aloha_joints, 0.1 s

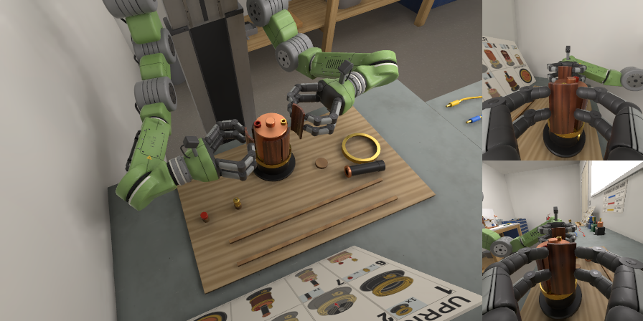R joints 14 -3 67 38 144 -137 67, 516 -60 160, -6 100 -2, 100 6 -7, 34, tips 18 -26 130, 18 24 130, -18 24 130, -18 -25 131. L joints 16 -14 51 76 130 -117 66, 498 59 160, 19 -98 -2, -98 -19 6, 34, tips 19 26 130, 18 -25 130, -18 -24 130, -18 25 130. Torso joints 619. Base. Camera 880 -155 620, -58 10 -81, 35 93 -13
[0.286, -0.250, 0.892, 1.333, 2.273, -2.045, 1.148, 0.27, 0.019, 0.026, 0.130, 0.018, -0.025, 0.130, -0.018, -0.024, 0.130, -0.018, 0.025, 0.130, 0.248, -0.060, 1.167, 0.658, 2.516, -2.398, 1.167, 0.27, 0.018, -0.026, 0.130, 0.018, 0.024, 0.130, -0.018, 0.024, 0.130, -0.018, -0.025, 0.131, 0.619, 0.000, 0.000, 0.000]

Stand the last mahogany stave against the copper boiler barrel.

[0.249, -0.243, 0.858, 1.317, 2.325, -2.036, 1.062, 0.16, 0.019, 0.024, 0.129, 0.018, -0.020, 0.129, -0.018, -0.020, 0.129, -0.018, 0.021, 0.129, 0.213, -0.063, 1.141, 0.648, 2.593, -2.431, 1.125, 0.15, 0.018, -0.024, 0.130, 0.018, 0.021, 0.129, -0.018, 0.020, 0.128, -0.018, -0.020, 0.129, 0.619, 0.000, 0.000, 0.000]
